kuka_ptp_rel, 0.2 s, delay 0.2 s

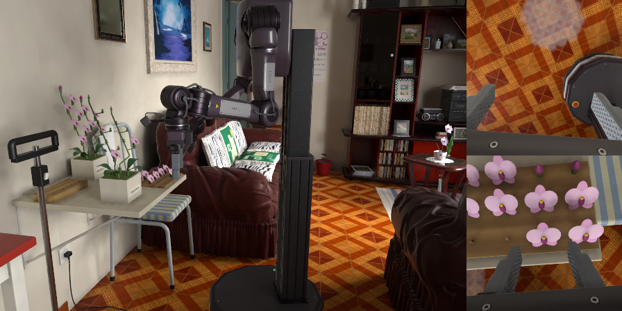R joints -8 45 -40 93 1 -44 70, 412 -292 93, 48 -13 -87, -27 -96 -1, 52. L joints -5 -3 37 110 3 -104 -40, 342 438 253, 0 0 -100, 0 -100 0, 110. Torso joints 912. Base. Camera 246 1493 542, -6 -97 -23, -100 6 0

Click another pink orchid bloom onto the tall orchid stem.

R: PTP_REL {A1 0.04, A2 -0.01, A3 0.10, A4 -0.20, A5 -0.15, A6 0.18, A7 0.03}
